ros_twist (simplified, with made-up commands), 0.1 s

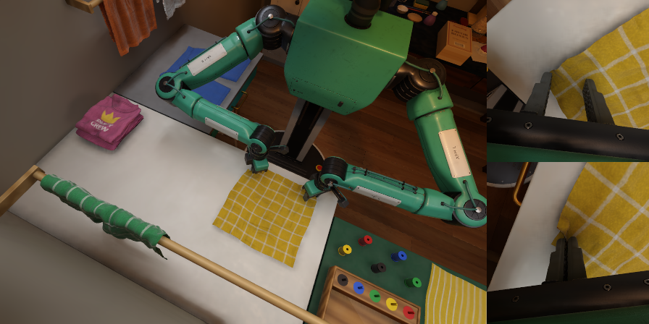R 402 -118 793, 1 1 -100, 77 64 1, 2. L 408 123 796, 0 0 -100, 72 -70 0, 40. Base. Camera 871 -35 1664, -48 -14 -87, -42 90 9

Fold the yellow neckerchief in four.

right_twist: {linear: {x: 0.000, y: 0.000, z: 0.000}, angular: {x: 0.00, y: 0.00, z: 0.00}}
right_gripper: {position: 0.004}
left_twist: {linear: {x: -0.003, y: 0.006, z: 0.001}, angular: {x: 0.00, y: 0.00, z: 0.00}}
left_gripper: {position: 0.040}
cmd_vel: {linear: {x: 0.000, y: 0.000}, angular: {z: 0.00}}
